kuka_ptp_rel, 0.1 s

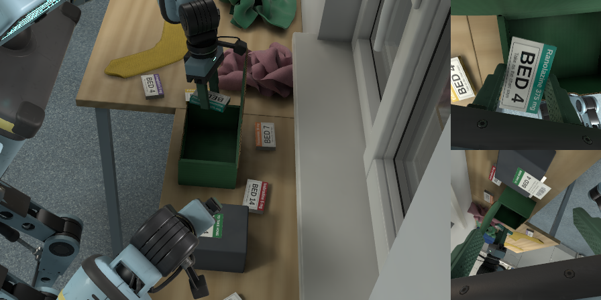R joints 85 63 -30 114 111 -85 97, 465 -246 236, 11 67 -73, -72 -45 -52, 110. L joints 118 55 -83 120 84 -85 46, 481 220 122, 16 -11 -98, -33 -94 5, 47. Torso joints 340. Base. Camera 500 -869 1070, 2 70 -72, 100 4 6

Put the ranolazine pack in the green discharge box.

L: PTP_REL {A1 -0.16, A2 -4.04, A3 -0.43, A4 -1.06, A5 -1.49, A6 -1.56, A7 7.34}
L: GRIP(43.1)
